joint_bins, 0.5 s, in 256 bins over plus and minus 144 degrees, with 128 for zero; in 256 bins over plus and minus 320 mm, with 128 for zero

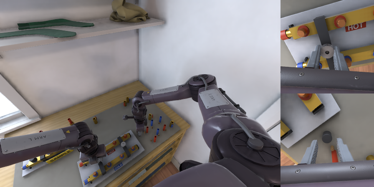R joints 73 51 -104 89 -62 -10 68, 460 -281 65, 0 0 -100, 86 -51 0, 40. L joints 92 2 -131 85 -49 5 -25, 438 8 76, 0 0 -100, -33 -94 0, 26. Torso joints 857. Base. Camera 124 -50 765, 61 -43 -67, -57 -82 0

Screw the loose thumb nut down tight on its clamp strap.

128 128 127 128 128 128 128 92 128 128 128 128 128 128 72 0 128 128 128 128
